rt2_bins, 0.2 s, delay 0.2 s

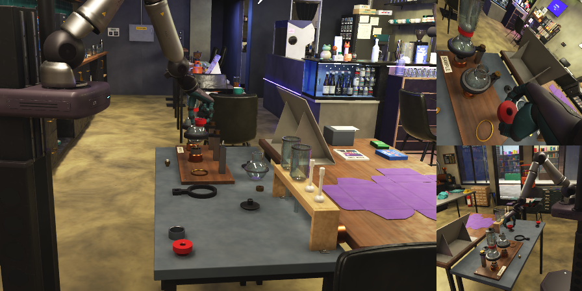R 424 345 220, -1 0 -100, 70 71 0, 43, tips 15 18 124, 24 75 125, 6 77 125, -10 42 59, -21 41 54. Base. Camera 597 -1229 544, -6 96 -26, 100 7 3

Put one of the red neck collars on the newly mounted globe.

0 122 162 133 129 127 139 181 128 128 128 128 128 128 128 128 128 128 128 128 128 128 128 128 128 128
